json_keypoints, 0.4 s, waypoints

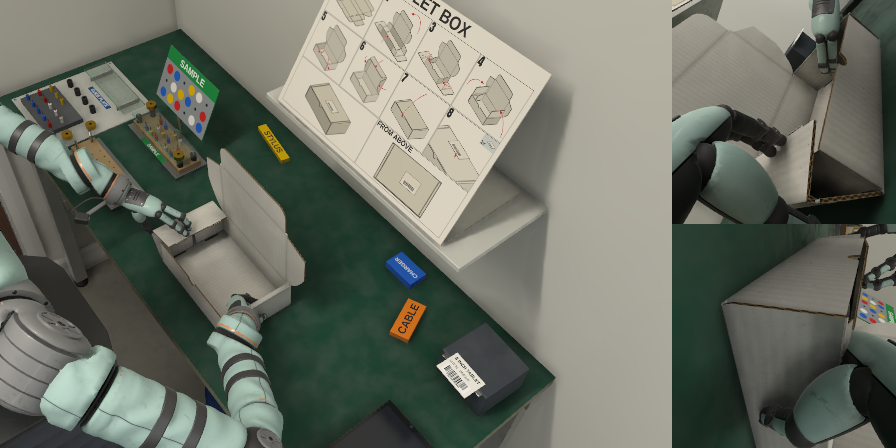R 446 -116 25, 68 -3 -73, 3 100 0, 3, tips 13 31 103, 16 47 104, 4 47 105. L 396 139 65, 31 -25 -92, -52 77 -38, 75, tips 13 2 105, 18 -85 105, 3 -85 105. Base. Camera 11 -763 1216, 45 47 -76, 77 -63 6
{"right": {"points": [363.5, -112.8, 112.1, 445.2, -127.5, 24.7, 446.0, -104.4, 24.6], "thumb": [12.6, 31.4, 103.0], "index": [16.3, 46.9, 103.8], "middle": [4.2, 47.4, 105.1]}, "left": {"points": [358.1, 168.2, 174.5, 371.2, 175.1, 46.3, 420.4, 102.3, 82.7], "thumb": [13.1, 2.4, 105.0], "index": [17.8, -85.3, 105.5], "middle": [3.2, -85.0, 105.4]}, "base": [0.0, 0.0, 0.000]}

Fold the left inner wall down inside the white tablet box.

{"right": {"points": [365.2, -113.2, 109.6, 446.9, -126.4, 22.1, 447.6, -106.5, 22.1], "thumb": [15.8, 59.2, 87.9], "index": [16.8, 29.6, 95.2], "middle": [4.3, 34.8, 98.2]}, "left": {"points": [367.3, 178.0, 170.7, 397.2, 153.6, 55.6, 411.3, 124.4, 71.1], "thumb": [15.1, -38.6, 100.4], "index": [17.0, -57.2, 107.5], "middle": [3.3, -69.9, 105.7]}, "base": [-0.1, 0.1, 0.000]}
